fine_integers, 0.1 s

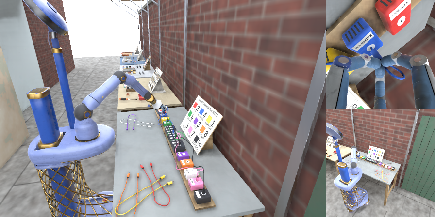R 655 398 926, 64 24 -73, 64 35 68, 2, tips 0 -8 131, 10 4 133, -7 2 134. Base. Camera 344 -1199 1618, 17 91 -38, 98 -19 -2
65496,39780,92608,13484,21836,8055,160,0,-829,13102,1034,358,13293,-684,217,13376,0,0,0

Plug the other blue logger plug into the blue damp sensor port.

65561,39791,92407,13490,21843,8032,208,0,181,12330,-847,-447,11758,1413,-790,11572,-11,-6,0
